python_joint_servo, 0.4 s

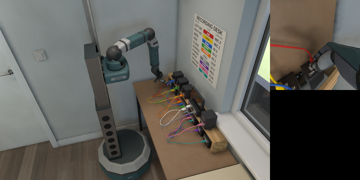R joints -26 77 101 -31 -92, 533 194 46, 68 -33 -65, -8 85 -52, 1, tips 15 36 124, 16 59 126, 7 45 63. Torso joints 804. Base. Camera -13 -1339 1219, 12 79 -60, 97 -21 -9
arm.servo_j([-0.456, 1.344, 1.755, -0.548, -1.612])
arm.gripper.move(0.001)
arm.move_thumb(0.015, 0.036, 0.124)
arm.move_index(0.016, 0.059, 0.126)
arm.move_middle(0.007, 0.045, 0.063)
torso.move(0.804)
base.move(0.000, 0.000, 0.000)

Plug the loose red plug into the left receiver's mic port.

arm.servo_j([-0.451, 1.350, 1.736, -0.534, -1.617])
arm.gripper.move(0.000)
arm.move_thumb(0.016, 0.042, 0.122)
arm.move_index(0.017, 0.053, 0.124)
